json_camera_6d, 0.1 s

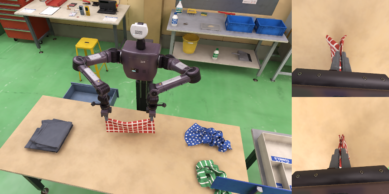R -303 168 1523, -3 77 64, 1 -64 77, 5. L 45 171 1526, -3 76 65, -1 65 -76, 4. Base. Camera 2217, 1 -70 -72
{"right": {"position": [-0.303, 0.168, 1.523], "rotation": [-1.000, -0.028, -0.008, 0.012, -0.638, 0.770], "gripper": 0.005}, "left": {"position": [0.045, 0.171, 1.526], "rotation": [1.000, 0.030, 0.006, -0.015, 0.647, -0.763], "gripper": 0.004}, "base": [0.000, 0.000, 0.000]}

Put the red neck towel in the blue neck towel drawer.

{"right": {"position": [-0.296, 0.148, 1.541], "rotation": [-0.990, -0.112, 0.081, 0.133, -0.610, 0.781], "gripper": 0.004}, "left": {"position": [0.050, 0.183, 1.511], "rotation": [0.990, 0.107, -0.089, -0.137, 0.618, -0.774], "gripper": 0.006}, "base": [0.000, 0.000, 0.000]}
